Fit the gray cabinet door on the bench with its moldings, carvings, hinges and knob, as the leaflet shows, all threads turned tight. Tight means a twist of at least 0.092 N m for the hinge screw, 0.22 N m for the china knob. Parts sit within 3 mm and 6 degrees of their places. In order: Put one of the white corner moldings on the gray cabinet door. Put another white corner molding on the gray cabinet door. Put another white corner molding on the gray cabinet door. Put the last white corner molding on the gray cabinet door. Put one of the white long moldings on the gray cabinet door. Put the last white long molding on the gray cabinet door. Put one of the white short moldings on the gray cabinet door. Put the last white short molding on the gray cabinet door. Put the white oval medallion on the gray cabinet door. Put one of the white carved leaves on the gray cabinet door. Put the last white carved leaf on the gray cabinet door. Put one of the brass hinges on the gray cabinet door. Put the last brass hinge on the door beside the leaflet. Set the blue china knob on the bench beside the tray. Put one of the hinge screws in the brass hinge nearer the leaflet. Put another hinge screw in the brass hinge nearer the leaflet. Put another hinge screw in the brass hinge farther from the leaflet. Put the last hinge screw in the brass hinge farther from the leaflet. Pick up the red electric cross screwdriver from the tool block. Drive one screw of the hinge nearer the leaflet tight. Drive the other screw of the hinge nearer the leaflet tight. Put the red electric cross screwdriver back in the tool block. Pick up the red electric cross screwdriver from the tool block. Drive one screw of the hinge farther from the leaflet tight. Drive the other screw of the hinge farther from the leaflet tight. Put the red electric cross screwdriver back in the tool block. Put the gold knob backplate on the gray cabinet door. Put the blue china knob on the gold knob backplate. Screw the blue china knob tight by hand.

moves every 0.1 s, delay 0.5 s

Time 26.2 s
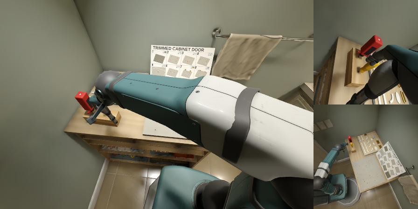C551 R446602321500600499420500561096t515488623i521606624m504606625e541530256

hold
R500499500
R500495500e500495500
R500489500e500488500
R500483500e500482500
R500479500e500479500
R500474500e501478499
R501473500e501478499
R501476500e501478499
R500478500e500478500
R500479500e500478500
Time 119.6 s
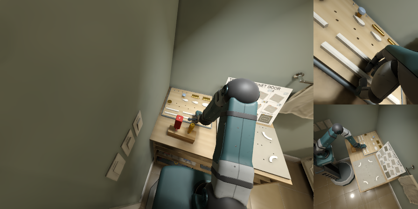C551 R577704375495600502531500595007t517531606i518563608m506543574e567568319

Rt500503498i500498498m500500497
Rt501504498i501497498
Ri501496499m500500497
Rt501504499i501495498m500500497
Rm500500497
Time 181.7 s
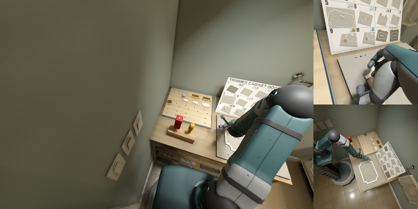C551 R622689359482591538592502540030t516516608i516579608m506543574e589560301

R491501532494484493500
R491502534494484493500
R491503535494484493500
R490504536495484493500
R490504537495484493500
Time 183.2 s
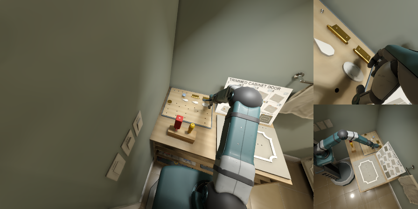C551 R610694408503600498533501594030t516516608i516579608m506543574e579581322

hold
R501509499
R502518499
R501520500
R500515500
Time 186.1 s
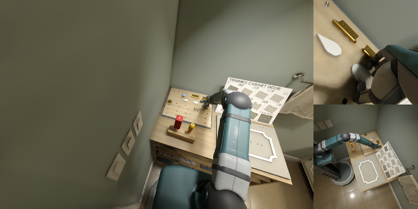C551 R609704413503600498531500595021t516521607i517571608m506543571e579590326

R501486500t500504499i501494498m500501498
R500485495500501500500
R499487484t500506499i501493498m500500497
R503489471500502500500
R511491460500504500500t500506498m500501498
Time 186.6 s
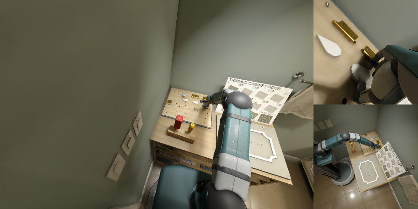C551 R609703413503600498531501595020t517522607i517571608m506543568e579590325

R518493453500506500500
R522495451500507500500
R525496452499508500500
R527497453499508500500
R529498453499509500500
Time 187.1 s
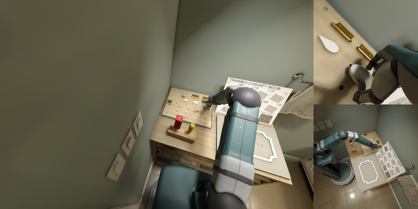C551 R610696404504600499534500594021t516521607i517570608m507544565e579581322

R531498454499510500500
R532499454500510500500
R532500454499510500500
R533500455499510500500
R534501456499511500500
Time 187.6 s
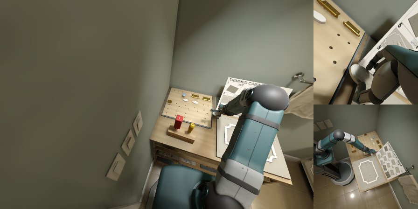C551 R622694380504600498546500589021t517521607i517570608m506545564e585569312

R536501456500511500500
R538502457500511499500
R536503460500510500500
R533504466499509500500
R529504475499507500500
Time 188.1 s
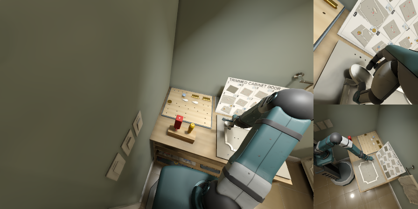C551 R638694356503600497562500579021t517521607i517570608m506545564e593564302

R526505482500506500500
R521506490500504500500
R516507496500502500500
R511508500
R505509500500500499500
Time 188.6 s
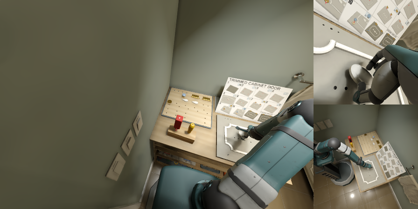C551 R655695337502600497575501566021t517522607i517570608m506545564e602564292

R501508500
R499507500
R500505500
R499503500
hold
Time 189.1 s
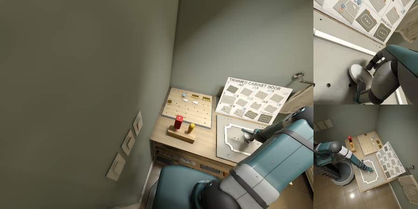C551 R664699334502600496578501562021t517522607i517570608m506545564e608568290

hold
R500501501
R502499501
R502498498
R502499496
R501501496
R501503498
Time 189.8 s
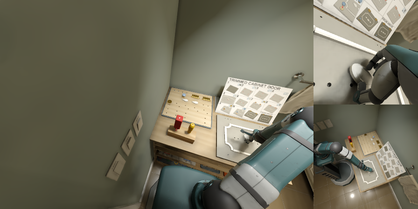C551 R664700334503600497578500562021t516522607i517571608m506545564e609570291

R501503499500500500500
R501504499
hold
hold
R501501500
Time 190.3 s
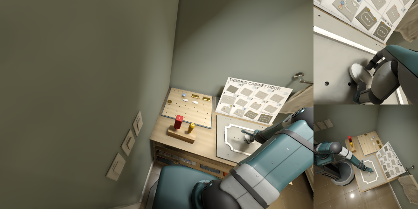C551 R665700333503600496578500562021t516522607i517571608m506545564e609570291

R502499501
R501498500
R499499499
R499501499
R499503500
R500503500
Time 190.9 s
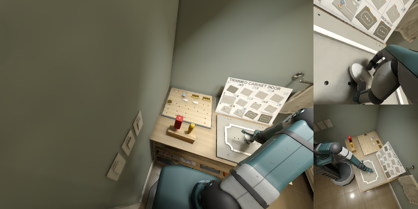C551 R665700333503600496578500562021t517522607i517571608m506545564e609570291

R500504500
hold
hold
R501501500
R501499501
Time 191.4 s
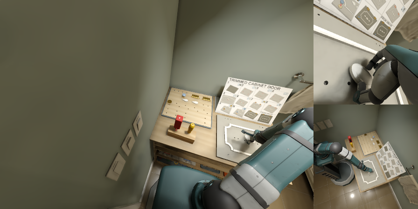C551 R665700333503600496578500562021t516522607i517571608m506545564e609570291

R500498501
R499499500
R498501499
R498502500
R499502499
R501501498
R502501498
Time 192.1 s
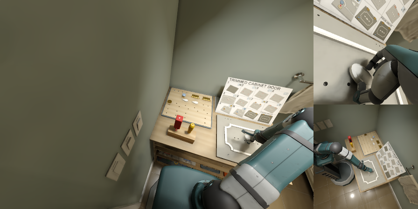C551 R665700333503600496578500562021t516522607i517571608m506545564e609570290

R503501500
R502501501
R501501503
R500501503
R498501503
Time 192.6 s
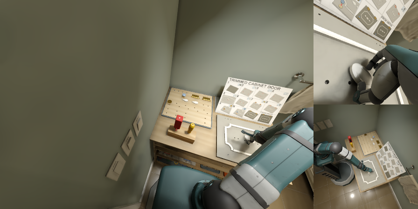C551 R665700333503600496578500562021t517522607i517570608m506545564e609570290

hold
R498502499
hold
R501503498
hold
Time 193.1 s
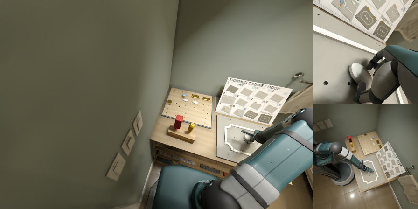C551 R665700333503600496578500562021t516522607i517570608m506545564e609570291

hold
hold
R501501500
R502499500
R501498499
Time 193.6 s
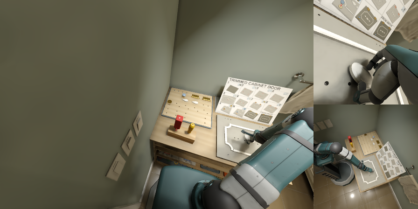C551 R665701333503600496578500562021t517522606i517571608m506545564e609570291

R500499498
R499501498
R500503499
R500503500
R500503500
hold
R500503500
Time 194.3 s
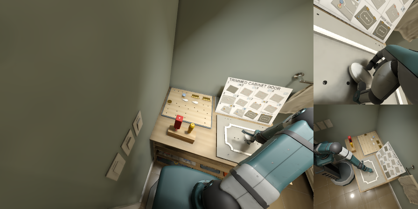C551 R665700333503600496578500562021t516522607i517571608m506545564e609570290

hold
hold
R500504500
hold
R500505500
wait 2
R501502501
R501499501
R501498501
R501499501
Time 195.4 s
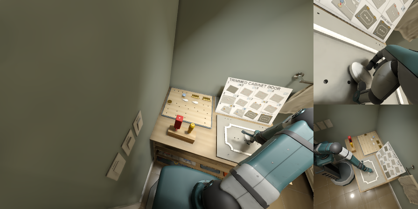C551 R665701333503600496579500562021t517522606i517571608m506545564e610570291

R502501500500500500500
R502502500
R501502501
R499502502
R498502502500499500500
R496502501
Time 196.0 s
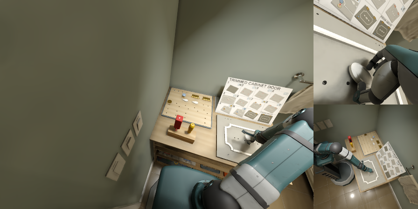C551 R665700333503600496578500562021t517522607i517570608m506545564e609570290

R496502499
R498502497
R501503496500501500500
R502503497
R503503499
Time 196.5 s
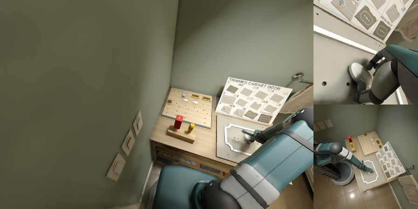C551 R665700333503600496578500562021t516522607i517571608m506545564e609570291

R504502501
R502503501
R501504501
hold
hold
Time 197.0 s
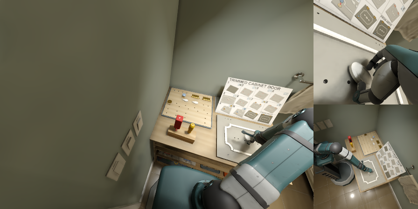C551 R665701332503600496579500562021t517522606i517570608m506545564e610570290

hold
R501505501
hold
R501506501
hold
R500506501
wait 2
R501499502i501492497m500500499
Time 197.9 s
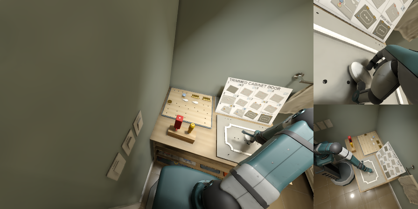C551 R666701333503600496579500562021t518521606i517570608m506545564e610570291

R502497502
R502497501
hold
R501500501
R501502501
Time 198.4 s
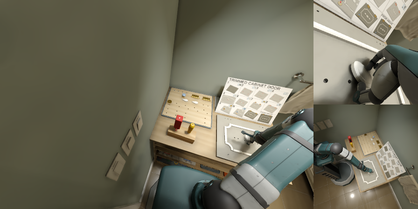C551 R665702332503600496579500562021t517521607i517570608m506545564e610571291

R501503501
R501503500
R502503500
hold
hold
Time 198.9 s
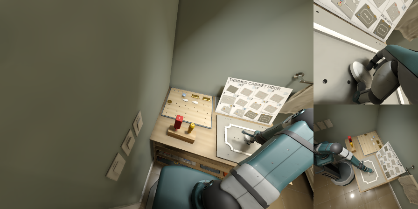C551 R666702332503600496579500562021t517521607i517570608m507545563e610571291

Rt499505499i501495498
Rt499502500i500498500
Rt500499500i500501500
Rt499497500i499504500
Rt498495500i499506500
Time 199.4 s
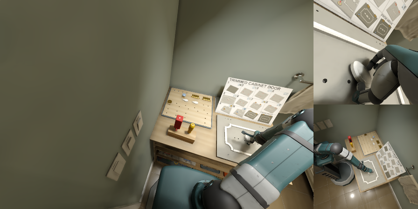C551 R666702332503600496579500562022t518521607i517570608m507545563e610571291

Rt498492502i499508500m500499505
Ri499506501m500499506
R499500500t500499500m500500506
Rt500502499m500500506
R500498500m500500505
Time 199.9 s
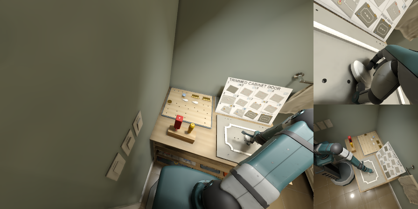C551 R666702332503600496579500562025t517519607i517572608m507545563e610571291

R500497500
R500494500m500500502
R500490500
R500485501498499502500
R499482501496498505500
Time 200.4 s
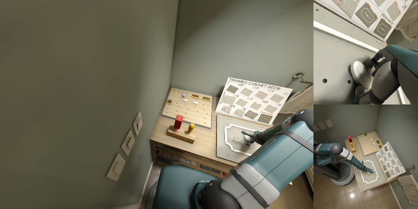C551 R666702332503600496579500562032t516514608i516579609m507544571e610572291

R498483502492497508500
R497485503489495511500
R495488504488494513500
R494491504489494512500
R496495502493496508500
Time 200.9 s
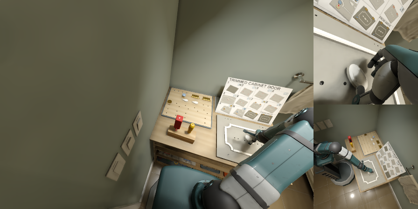C551 R666697332501600494578503562032t516515608i516579609m506544574e609568290

hold
hold
hold
R500500500
hold
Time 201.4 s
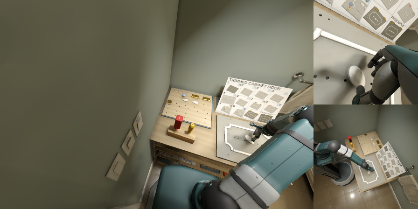C551 R663691333484596476569528566032t516515608i516579609m506544574e606566290

hold
R499500499
R499500500
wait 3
R499502499t500496508i500508513
R499504499t500491515i500509516
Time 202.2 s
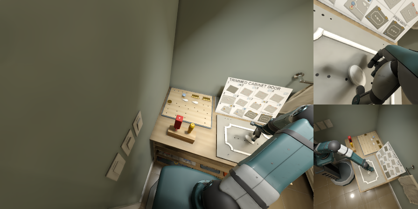C551 R662691333483595475569530566032t516515608i516579609m506544574e606566290

R500505500t498490514
R500506500t500494508i500503505
R500506500t502498503
R500506500t501499501
R498504501
R494503501500499500500t499499500
R491501500t499499500
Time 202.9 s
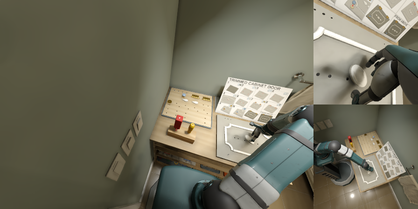C551 R662692333483595475569530566045t515506621i515589624m506544574e607567290

R489500499500499500500
R489499499500499500500
R489500498500499500500
R490500497
R492500497
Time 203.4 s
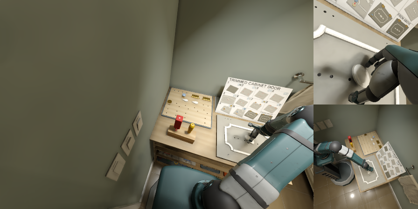C551 R661695333483595475568530567048t516504624i515590626m506544574e607568291

R494500497
R494500497
R495500497
R496500497
hold
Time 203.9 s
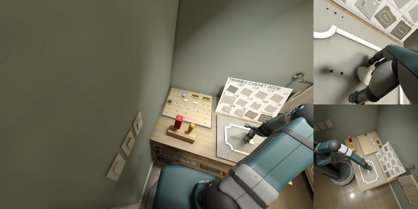C551 R655694332484595475567530568049t515503624i515590626m506544574e605565291

hold
R501497501
R502494502
R502486502
R501481501
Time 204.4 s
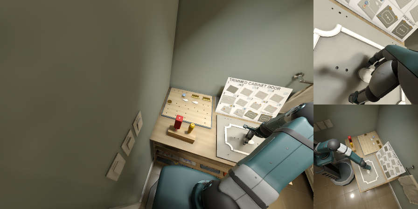C551 R653695330483595475567530568049t515503624i515590626m506544574e604564291

R499486499
R500494499
hold
hold
R494500507500497499500t500501499i500497496
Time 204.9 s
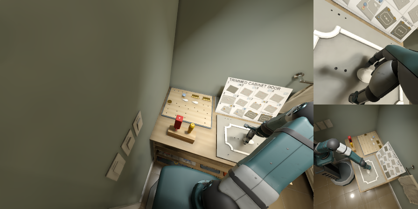C551 R653692331483595475567530568049t515503624i515590626m506544574e603562290

R488499516501495499500t501508493i500489483
R481499526501493498500t501512484i501489483
R476499533502491497500t500510484i501491487
R470500539502488497500t501508489i501498496
R467501542503487496500t500503495i500497499
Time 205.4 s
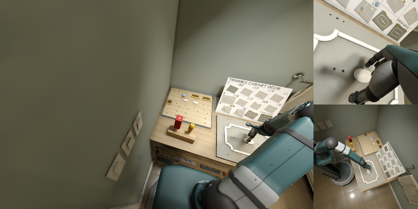C551 R653688331483595475567530568049t515503624i515590626m506544574e602560289

R466502545504487496500t500502498i500497500
R465503545504488496500t500502499i500498499
R465503545504488497500t500507499i501494498m500500498
R465504545504488496500t500501500i500498500m499500500
R465505545504488496500t501505499i501494499m500500498
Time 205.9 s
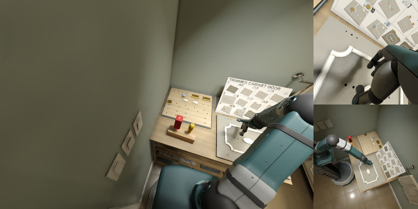C551 R642688347492597475556525579027t516518608i516576608m506544574e594560297

R464505545505488497500t500498500i499502501m500500501
R465505545505489497500
R465505544505490497500
R465506544505490497500
R465506544505490497500i500501500
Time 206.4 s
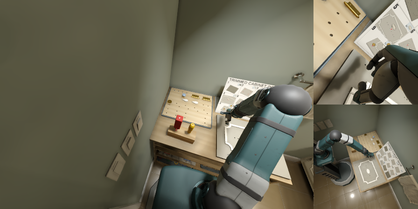C551 R625690370504598481537516591020t516522606i517571607m506544573e586564308

R466506544504490498500
R467506543504491498500
R470505539504492498500
R473504534503494499500
R479503527502495500500
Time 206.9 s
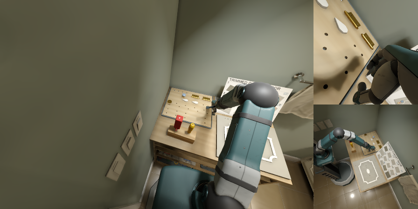C551 R610692391512599490521508597022t516521606i517572607m506544574e579570316

R484503520501497500500
R488502515501498500500
R490501511501498500500
R494500506
hold
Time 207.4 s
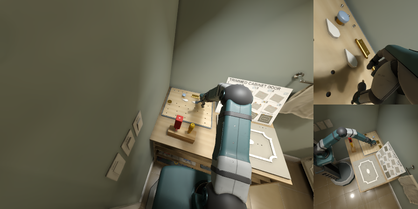C551 R593695414516599498505501600023t516521606i517573607m506544574e570582325

hold
R500500500
hold
hold
R501500500
